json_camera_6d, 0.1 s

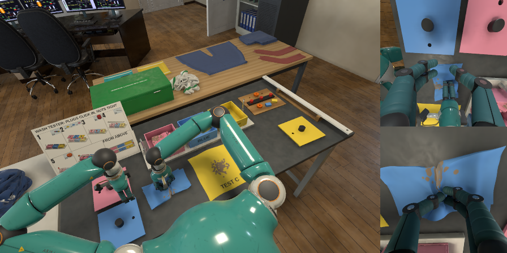R -116 280 911, 9 70 71, -90 36 -24, 0, tips 0 -6 143, 12 6 145, -12 7 144. L -250 269 778, 9 70 71, -43 -61 66, 22, tips 0 20 145, 12 -19 146, -12 -19 147. Base. Camera 850, -9 -70 -71
{"right": {"position": [-0.116, 0.280, 0.911], "rotation": [0.423, 0.615, -0.666, -0.902, 0.358, -0.242], "gripper": 0.000, "thumb": [0.000, -0.006, 0.143], "index": [0.012, 0.006, 0.145], "middle": [-0.012, 0.007, 0.144]}, "left": {"position": [-0.250, 0.269, 0.778], "rotation": [-0.899, 0.365, -0.242, -0.428, -0.615, 0.662], "gripper": 0.022, "thumb": [0.000, 0.020, 0.145], "index": [0.012, -0.019, 0.146], "middle": [-0.012, -0.019, 0.147]}, "base": [0.000, 0.000, 0.000]}

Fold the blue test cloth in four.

{"right": {"position": [-0.116, 0.273, 0.904], "rotation": [0.422, 0.615, -0.666, -0.902, 0.357, -0.242], "gripper": 0.000, "thumb": [0.000, 0.022, 0.123], "index": [0.012, -0.017, 0.132], "middle": [-0.012, -0.016, 0.132]}, "left": {"position": [-0.250, 0.269, 0.778], "rotation": [-0.899, 0.365, -0.242, -0.428, -0.615, 0.663], "gripper": 0.022, "thumb": [0.000, 0.020, 0.145], "index": [0.012, -0.020, 0.146], "middle": [-0.012, -0.019, 0.147]}, "base": [0.000, 0.000, 0.000]}
